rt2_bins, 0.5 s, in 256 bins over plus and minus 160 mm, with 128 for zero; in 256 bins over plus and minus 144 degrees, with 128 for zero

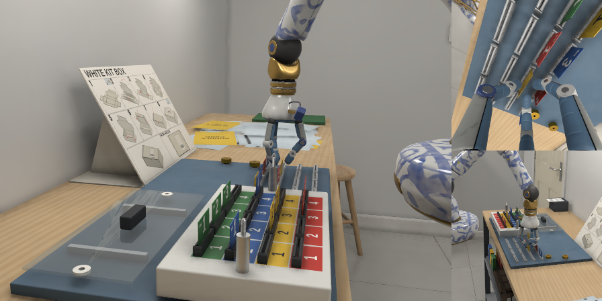R 454 -187 65, 0 1 -100, 100 1 0, 22, tips 0 -18 146, 17 10 146, -17 10 147. Base. Camera 360 818 298, 21 -95 -21, -97 -22 2

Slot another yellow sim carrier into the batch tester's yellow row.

0 128 128 122 128 128 128 241 128 134 128 124 126 128 132 125 128 128 128 128
